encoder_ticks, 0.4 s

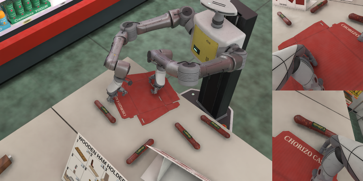R joints 80 33 -63 67 -112 85 -124, 701 -38 17, -32 5 -95, 94 -13 -32, 33, tips 15 20 122, 16 91 124, 7 47 80, -11 43 72. L joints 104 31 -95 112 -100 82 6, 489 -19 13, 25 -42 -87, -29 -89 35, 25, tips 15 -20 122, 17 -76 122, 7 -47 80, -11 -44 72. Torso joints 604. Base. Camera 1235 1050 1512, -33 -55 -76, -86 51 0
2962,2419,1335,2812,769,3019,642,33,15,20,122,16,91,124,7,47,80,-11,43,72,3235,2398,967,3322,910,2985,2114,25,15,-20,122,17,-76,122,7,-47,80,-11,-44,72,604,0,0,2048

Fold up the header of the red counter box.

2972,2423,1338,2815,785,3040,641,18,14,20,122,17,70,122,7,47,80,-11,44,71,3221,2401,966,3324,899,2967,2119,37,14,-21,123,12,-100,126,7,-47,80,-11,-44,71,602,0,0,2048
